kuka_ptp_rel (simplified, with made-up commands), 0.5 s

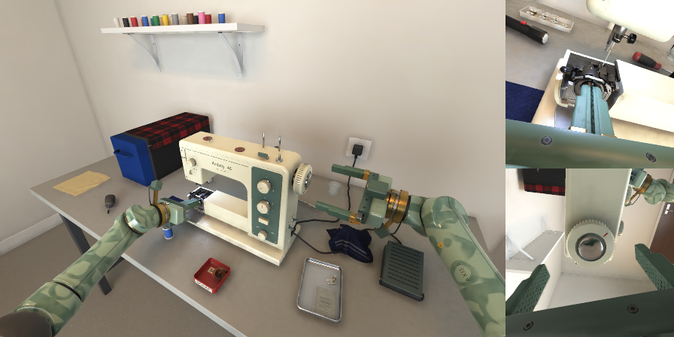R joints 63 9 -26 60 127 -71 -72, 672 -1 249, 22 98 0, -92 21 -33, 110. L joints 38 37 -12 68 -106 32 -48, 707 410 72, 92 -25 -31, -23 -97 11, 1. Torso joints 250. Base. Head 19 29. Camera 190 29 550, 83 28 -49, 32 -95 0

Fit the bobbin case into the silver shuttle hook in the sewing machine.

L: PTP_REL {A1 0.33, A2 0.10, A3 -0.64, A4 0.36, A5 -2.23, A6 -0.52, A7 2.60}
L: GRIP(0.0)
